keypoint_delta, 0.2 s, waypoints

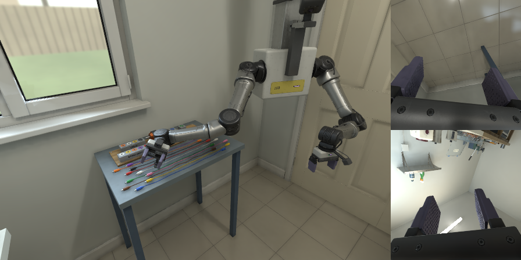R -195 434 644, -10 5 -99, 92 38 -7, 56. L 587 606 784, 0 100 0, -99 0 -15, 94. Base. Camera 1371, -2 43 90, 100 5 0

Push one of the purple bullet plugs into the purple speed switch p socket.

R506507526475515521401478507 L500500500 B500500500
